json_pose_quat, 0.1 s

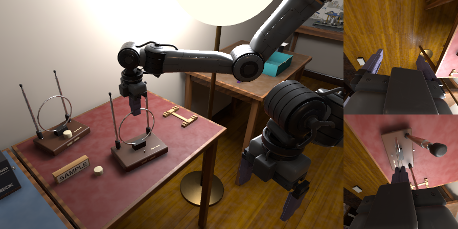R 485 -562 204, -1 0 -100, 3 -100 0, 4. L 461 -36 280, 0 0 -100, 0 -100 0, 94. Base. Camera 804 123 698, -47 -68 -56, -82 57 0
{"right": {"position": [0.485, -0.562, 0.204], "rotation": [0.002, 1.000, 0.016, -0.003], "gripper": 0.004}, "left": {"position": [0.461, -0.036, 0.280], "rotation": [0.000, -1.000, 0.000, 0.000], "gripper": 0.094}, "base": [0.000, 0.000, 0.000]}

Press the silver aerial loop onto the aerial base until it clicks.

{"right": {"position": [0.486, -0.562, 0.207], "rotation": [0.003, 1.000, 0.016, -0.003], "gripper": 0.024}, "left": {"position": [0.462, -0.037, 0.280]}}
